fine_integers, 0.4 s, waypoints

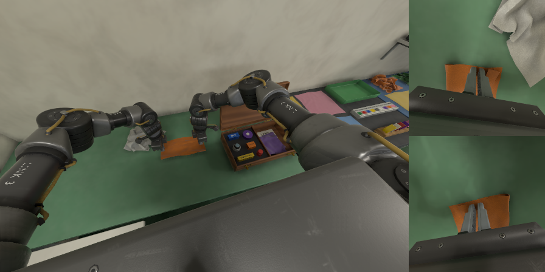R 538 -126 14, 0 0 -100, -100 3 0, 6. L 558 99 14, 0 0 -100, 98 -19 0, 5. Base. Camera 118 -21 708, 54 -17 -83, -29 -96 0
53767,-12613,1401,-21866,22509,-31,638,55793,9863,1382,24166,20036,26,536,0,0,0

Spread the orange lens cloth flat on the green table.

54950,-12695,1283,-21869,22520,-15,3036,56923,9720,969,24202,19987,24,3033,0,0,3
